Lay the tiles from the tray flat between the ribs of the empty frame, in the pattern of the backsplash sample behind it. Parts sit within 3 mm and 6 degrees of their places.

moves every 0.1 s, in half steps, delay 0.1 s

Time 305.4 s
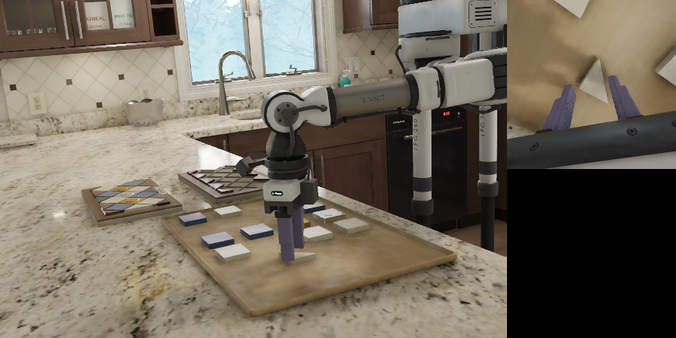C512 R511583463499600500535500594045e601520480

R500508500500500500500
hold
hold
R500500500
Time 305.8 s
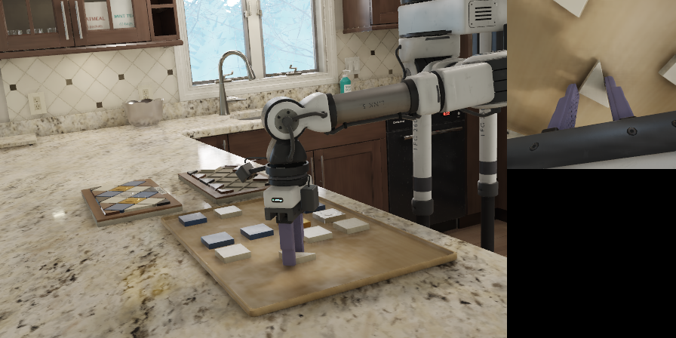C512 R511585463499600501535500594034e601520480

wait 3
R500488500
R500476502500502500500
R497464514500518500500
R495460532500534500500
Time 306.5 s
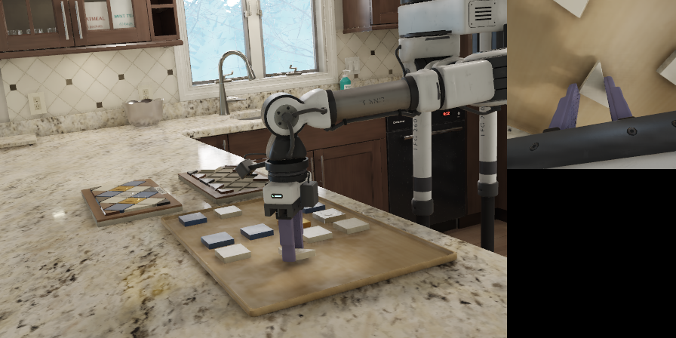C512 R511582463499600500537500593034e601518480

R489464558500546500500
R484474577500554500500
R482484597500556500500
R479490609500556500500
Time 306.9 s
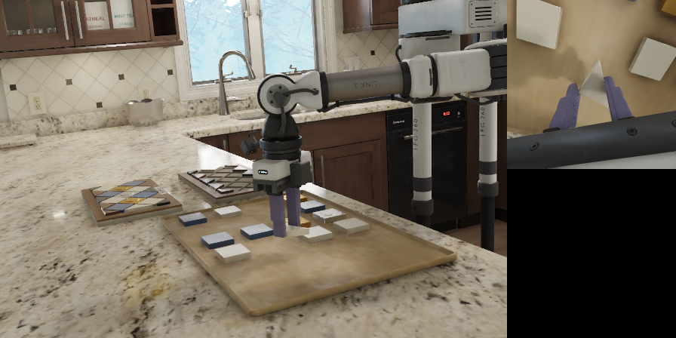C512 R509575476499600500567501574034e600515480

R479496613500556498500
R479500613502556498500
R479500615502556500500
R479500615502556500500
